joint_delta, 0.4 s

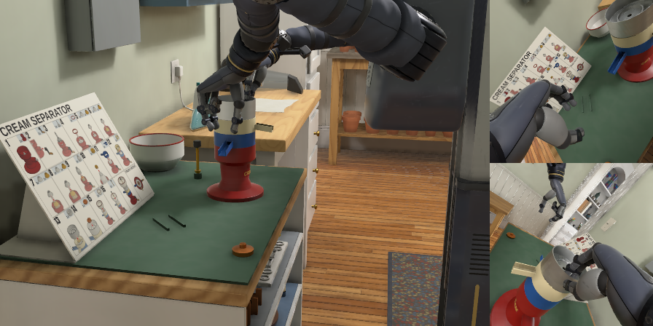R joints 51 85 -58 121 135 -36 -63, 445 -216 253, 20 41 -89, 32 83 46, 0, tips 15 40 124, 24 55 125, 7 55 126, -10 43 56, -22 42 51. L joints 123 47 -122 137 62 -53 74, 431 108 248, 0 0 -100, -89 45 0, 39, tips 15 -19 124, 23 -74 125, 6 -74 125, -10 -41 66, -21 -40 59. Torso joints 708. Base. Camera 156 1319 517, 18 -95 -27, -98 -19 0

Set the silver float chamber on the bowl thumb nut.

R497500499501502504496499t500503499i499497500m499497499r500500500l501499501 L500500500500500500500501t500499500i500500500m500500500r500500500l500500500 B500500500
